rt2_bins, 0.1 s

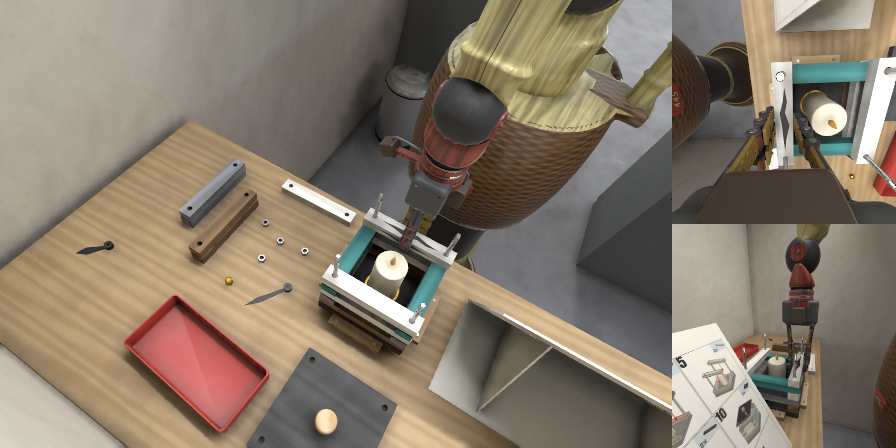R 416 -8 125, -1 0 -100, 99 11 -1, 27. Base. Camera 813 66 695, -48 -27 -83, -60 80 8

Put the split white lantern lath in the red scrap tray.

0 128 128 131 128 128 128 253 128 128 128
